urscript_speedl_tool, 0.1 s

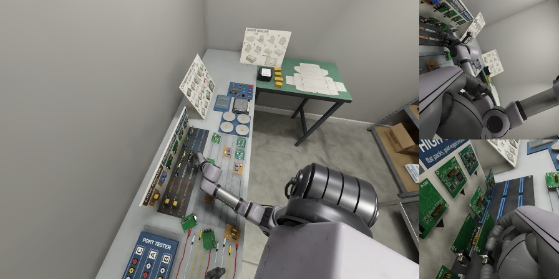R -127 779 347, -81 58 5, 20 20 96, 9, tips 15 29 109, 22 62 110, 5 44 68, -11 41 60, -27 39 54. L 51 570 -166, 92 -22 32, 28 -19 -94, 96, tips 15 12 123, 26 -105 124, 5 -106 125, -16 -106 122, -40 -102 103. Base. Head -57 57. Camera 805, 0 84 54, 100 0 0

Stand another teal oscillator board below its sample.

speedl(in_tool([0.001, 0.000, -0.014, 0.00, 0.00, 0.00]), a=5) # right
rq_move(231) # right
set_thumb([0.000, 0.000, 0.000]) # right
set_index([0.000, 0.000, 0.000]) # right
set_middle([0.000, -0.003, 0.017]) # right
set_ring([0.001, -0.006, 0.011]) # right
set_little([0.000, 0.000, 0.000]) # right
speedl(in_tool([0.000, 0.000, 0.000, 0.00, 0.00, 0.00]), a=5) # left
rq_move(0) # left
set_thumb([0.000, 0.000, 0.000]) # left
set_index([0.000, 0.000, 0.000]) # left
set_middle([0.000, 0.000, 0.000]) # left
set_ring([0.000, 0.000, 0.000]) # left
set_little([0.000, 0.000, 0.000]) # left
set_base([0.000, 0.000, 0.00])
set_head([0.00, 0.00])
